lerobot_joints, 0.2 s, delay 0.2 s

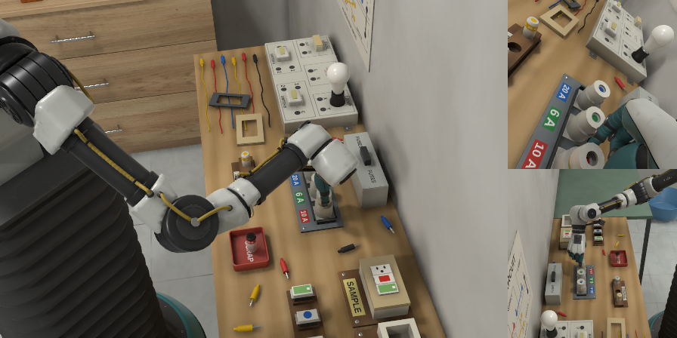R joints 9 47 84 73 -69 -49, 442 -448 72, -1 -1 -100, 76 65 -1, 17, tips 15 25 124, 14 69 126, 7 45 63, -10 43 55, -22 42 50. Torso joints 423. Base. Camera -320 -1013 1093, 50 51 -70, 66 -75 -7
{"j1.pos": 8.8, "j2.pos": 46.7, "j3.pos": 83.9, "j4.pos": 72.8, "j5.pos": -69.0, "j6.pos": -49.2, "grip.pos": 17, "thumb_x.pos": 14.9, "thumb_y.pos": 25.5, "thumb_z.pos": 123.7, "index_x.pos": 14.5, "index_y.pos": 68.8, "index_z.pos": 125.5, "middle_x.pos": 6.7, "middle_y.pos": 45.2, "middle_z.pos": 62.9, "ring_x.pos": -9.9, "ring_y.pos": 42.9, "ring_z.pos": 55.4, "little_x.pos": -21.9, "little_y.pos": 41.6, "little_z.pos": 50.5, "t1.pos": 422.5, "forward.pos": 0.0, "left.pos": 0.0, "turn_left.pos": 0.0}

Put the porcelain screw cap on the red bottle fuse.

{"j1.pos": -3.0, "j2.pos": 43.6, "j3.pos": 97.9, "j4.pos": 40.9, "j5.pos": -55.5, "j6.pos": 3.9, "grip.pos": 2, "thumb_x.pos": 15.6, "thumb_y.pos": 41.3, "thumb_z.pos": 119.7, "index_x.pos": 17.5, "index_y.pos": 49.6, "index_z.pos": 120.4, "middle_x.pos": 6.7, "middle_y.pos": 44.5, "middle_z.pos": 62.6, "ring_x.pos": -10.0, "ring_y.pos": 43.1, "ring_z.pos": 55.2, "little_x.pos": -21.6, "little_y.pos": 41.6, "little_z.pos": 50.4, "t1.pos": 422.5, "forward.pos": -0.1, "left.pos": 0.0, "turn_left.pos": 0.0}
